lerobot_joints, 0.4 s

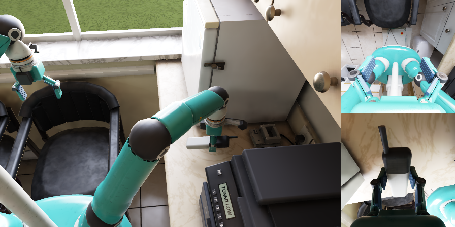R joints 48 3 94 -17 64 -118, 292 -570 985, 2 -8 -100, -96 26 -4, 46. L joints -48 26 62 -14 107 46, 371 -13 1189, 0 0 -100, 0 -100 0, 96. Torso joints 474. Camera -252 -362 1755, 67 -6 -74, -9 -100 0
{"right_j1.pos": 48.4, "right_j2.pos": 3.2, "right_j3.pos": 94.0, "right_j4.pos": -17.2, "right_j5.pos": 64.0, "right_j6.pos": -118.3, "right_grip.pos": 47, "left_j1.pos": -48.0, "left_j2.pos": 26.3, "left_j3.pos": 61.5, "left_j4.pos": -13.9, "left_j5.pos": 106.9, "left_j6.pos": 45.7, "left_grip.pos": 100, "t1.pos": 474.3}

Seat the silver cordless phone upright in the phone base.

{"right_j1.pos": 38.6, "right_j2.pos": -1.0, "right_j3.pos": 94.2, "right_j4.pos": -41.7, "right_j5.pos": 61.9, "right_j6.pos": -104.8, "right_grip.pos": 31, "left_j1.pos": -47.9, "left_j2.pos": 26.3, "left_j3.pos": 61.5, "left_j4.pos": -13.9, "left_j5.pos": 106.9, "left_j6.pos": 45.6, "left_grip.pos": 100, "t1.pos": 474.3}
